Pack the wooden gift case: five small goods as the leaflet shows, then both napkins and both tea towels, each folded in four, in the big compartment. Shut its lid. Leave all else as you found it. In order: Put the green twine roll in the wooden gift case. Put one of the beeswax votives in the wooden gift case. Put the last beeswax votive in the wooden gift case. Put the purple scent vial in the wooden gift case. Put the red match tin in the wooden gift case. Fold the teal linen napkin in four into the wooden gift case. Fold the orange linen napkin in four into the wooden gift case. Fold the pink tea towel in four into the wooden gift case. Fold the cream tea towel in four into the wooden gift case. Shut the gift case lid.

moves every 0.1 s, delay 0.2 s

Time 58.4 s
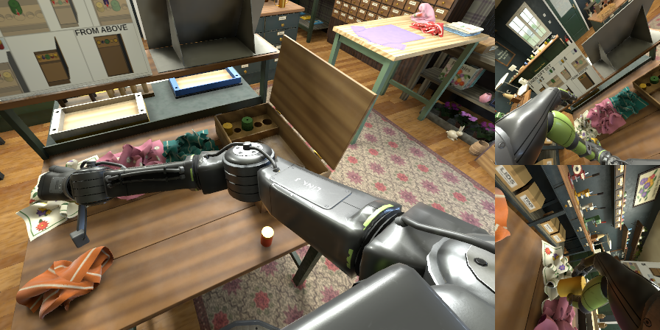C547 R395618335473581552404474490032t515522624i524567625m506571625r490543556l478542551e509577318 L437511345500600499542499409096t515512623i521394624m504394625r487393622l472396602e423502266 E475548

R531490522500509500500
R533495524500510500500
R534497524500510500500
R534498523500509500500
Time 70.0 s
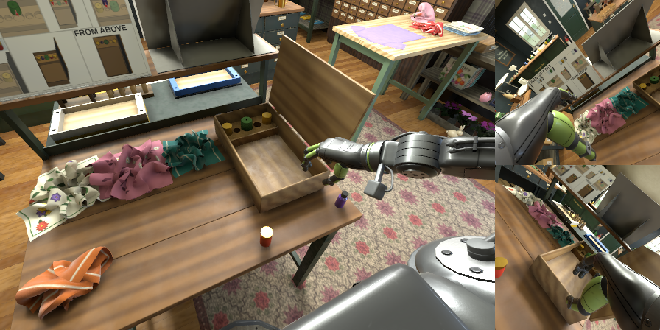C547 R551609341482597518428474565043t515518624i524576626m506576625r490540566l479540559e630533276 L436511345500600499542499409096t515512623i521394624m504394625r487393622l472396602e421503266 E475548

R544512513499508501500
R538519514500508500500
R531526512500507500500
R518527508
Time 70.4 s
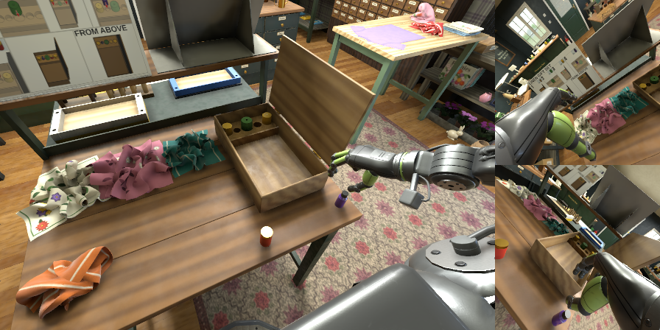C547 R568613341482597519435474571043t515518624i524576626m506576625r490540566l479540559e628523272 L437511345500600499542499409096t515512623i521394624m504394625r487393622l472396602e421503266 E475548

R508523504
R502513502
hold
R503501500
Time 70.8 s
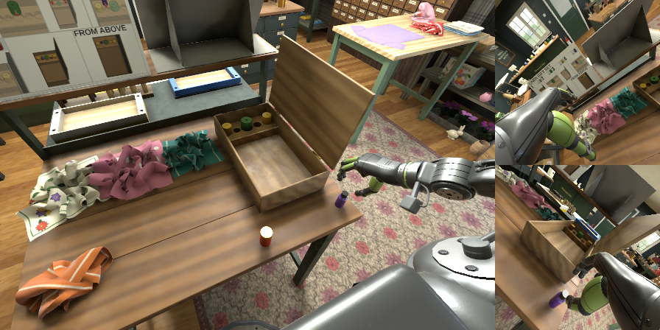C547 R576623344483597520439474575043t515518624i524576626m506576625r490540566l479540559e630532273 L436511345500600499542499409096t515512623i521394624m504394625r487393622l472396602e421503266 E475548

R503501500
hold
hold
R503504501
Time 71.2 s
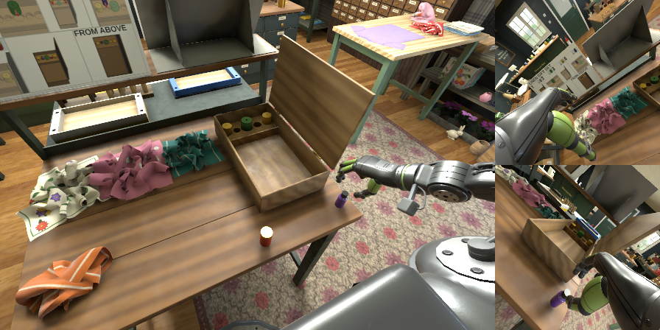C547 R576624345483597520439474575043t515518624i524576626m506576625r490540566l479540559e631534273 L436511345500600499542499409096t515512623i521394624m504394625r487393622l472396602e421503266 E475548

R503509502
R503514502
R503517501500501499500
R504518501
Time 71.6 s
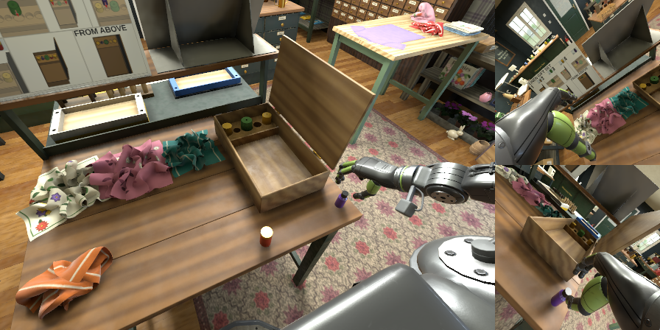C547 R576626345483597520439474575043t515518624i524576626m506576625r490540566l479540559e631535274 L436511345500600499542499409096t515512623i521394624m504394625r487393622l472396602e421503266 E475548

R504518501
R504519500
R503518501
R503514501
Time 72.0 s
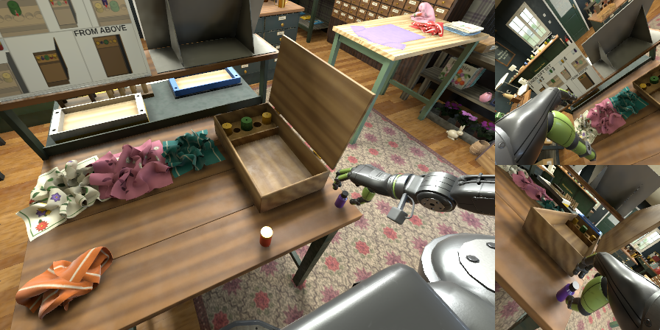C547 R576634345484597520439475575043t515518624i524576626m506576625r490540566l479540559e632544273 L436511345500600499542499409096t515512623i521394624m504394625r487393622l472396602e421503266 E475548

R503510501
R503506500
hold
hold
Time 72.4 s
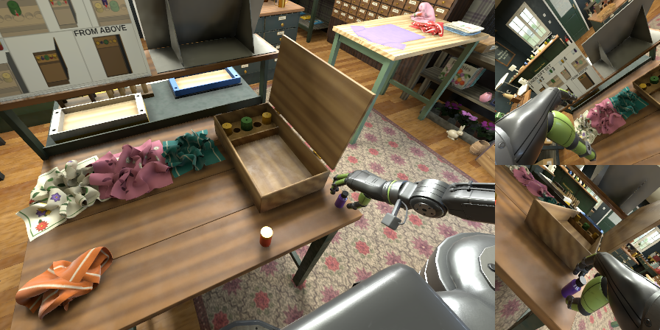C547 R576640345484597520439475575043t515518624i524576626m506576625r490540566l479540559e633549274 L436511345500600499542499409096t515512623i521394624m504394625r487393622l472396602e421503266 E475548

hold
Rt500505500i500494499m500495500
hold
Ri500495500m500495500
Rt500503500i500496500m500495500
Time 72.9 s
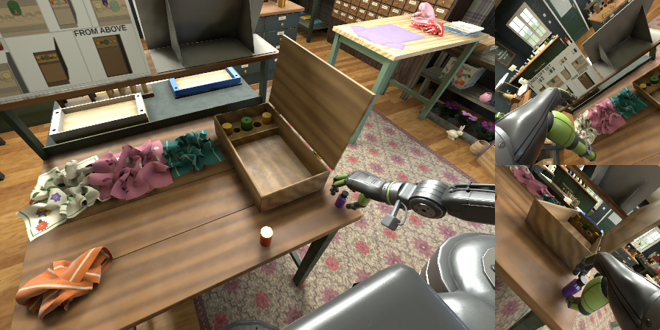C547 R576640345485597520439475575038t515520624i524572625m506573625r490540566l479540559e633550274 L436511345500600499542499409096t515512623i521394624m504394625r487393622l472396602e421503266 E475548

Rt500503500i500496500m500495500
Rt500503500i500496500m500495500
Rt500503500i500496500m500495500
Rt499504500i500496500m500495500
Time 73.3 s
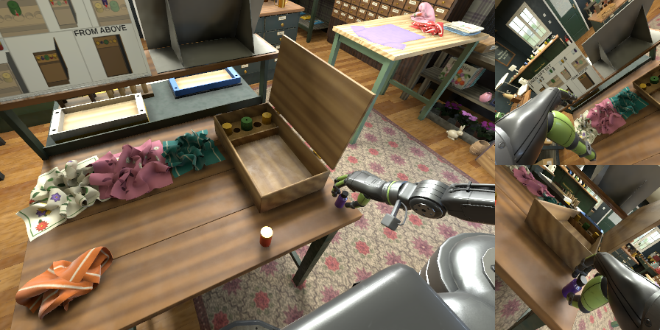C547 R576640345485597520439475575028t516524624i524567625m506567625r490540566l479540559e633550274 L436511345500600499542499409096t515512623i521394624m504394625r487393622l472396602e421503266 E475548

Ri500496500m500495500
Rt500499500i500496500m500500499
Ri500496500m500501499
Rt500502500i500500499m500498499
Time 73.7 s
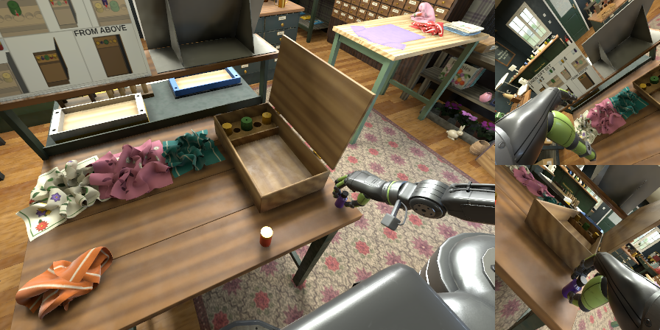C547 R576640345484597520439475575022t515526624i524562625m506563626r490540566l479540559e633550274 L436511345500600499542499409096t515512623i521394624m504394625r487393622l472396602e421503266 E475548

Rt500508498i500499499m500495499r500500499
Rt501511498i499498499m500494499r500500497l500500497
hold
Ri499497499r500500497
Rt500508498r500500497l501501498
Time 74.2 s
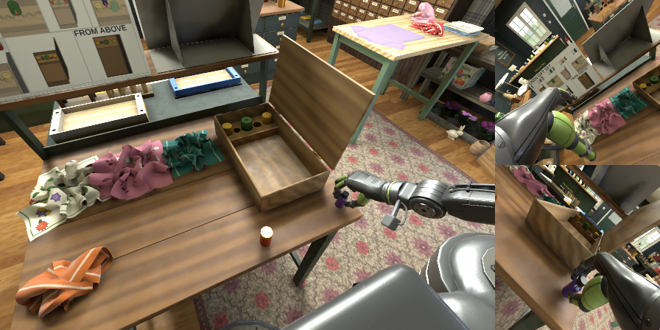C547 R576640345485597520439475575021t515526624i524561625m507563625r490540565l479540558e633550274 L436511345500600499542499409096t515512623i521394624m504394625r487393622l472396602e421503266 E475548

Ri500496499r500500497l501501498
Rt500509498r500500497l500501498
R503496500m499494497r500500497l500500498
R503489500l500500498
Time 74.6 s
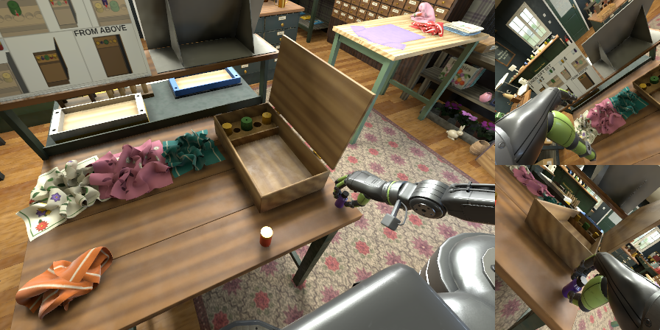C547 R576640345485597520439475575020t515527624i524561625m507563626r490540561l479540555e633550274 L436511345500600499542499409096t515512623i521394624m504394625r487393622l472396602e421503266 E475548

R504479499t500510498r500501497l500501498
R504469499500500501500l500501498
R502463498500499501500
R501462498t500511497r499501499
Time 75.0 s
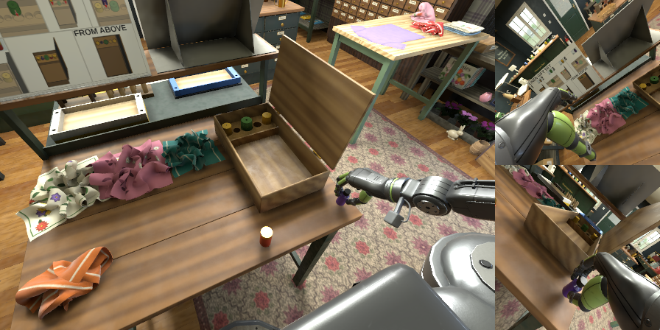C547 R576635345485597520439475575020t515526624i524561625m506562625r490541558l479541552e633546273 L436511345500600499542499409096t515512623i521394624m504394625r487393622l472396602e421503266 E475548

R496465497500498501500
R488468495500496501500m500494498r499502499
R480475493500493501500
R473484491501491500500i499496499
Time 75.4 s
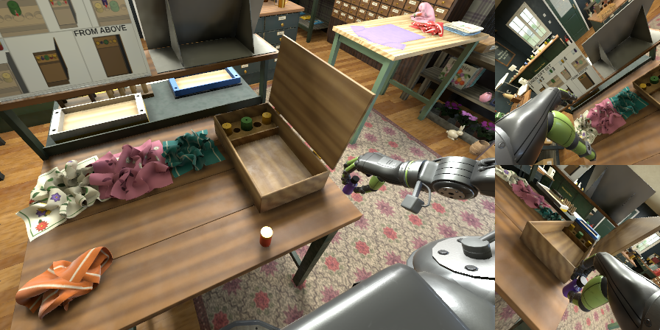C547 R575619344483597520438474574020t515527624i524561625m506562625r490542556l478542551e630528272 L436511345500600499542499409096t515512623i521394624m504394625r487393622l472396602e421503266 E475548

R468491490500489500500
R467493491500488501500
R466496496500491501500
R465497503
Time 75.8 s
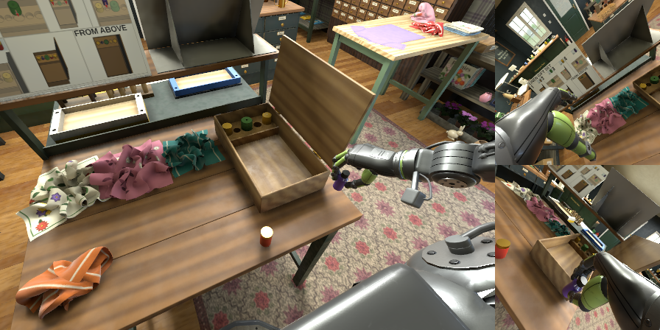C547 R563611340481597518430474566020t515527624i524561625m506562625r490543556l478542551e627521275 L436511345500600499542499409096t515512623i521394624m504394625r487393622l472396602e421503266 E475548

R467498510500501501500
R471499518500507500500e508548517
R473499524500510500500e502547525
R474498527500511501500e495545531
